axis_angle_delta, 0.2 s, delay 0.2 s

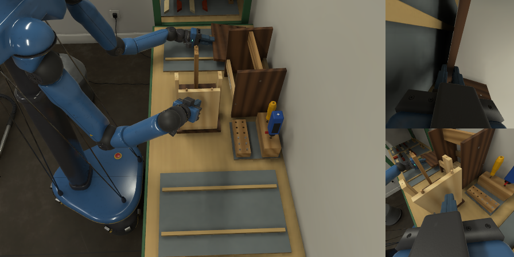R 565 -161 264, 44 75 -50, 86 -51 0, 0. L 663 454 59, 97 0 -23, 23 0 97, 16. Base. Camera 526 -1026 1278, 1 59 -80, 100 -2 0

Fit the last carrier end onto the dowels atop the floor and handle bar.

right position: 0.0 0.0 0.0; gripper: 0.0
left position: -0.7 -0.1 1.1; rotation: 0.02 1.00 0.00 1.9; gripper: 0.0
base: 0.0 0.0 0.0
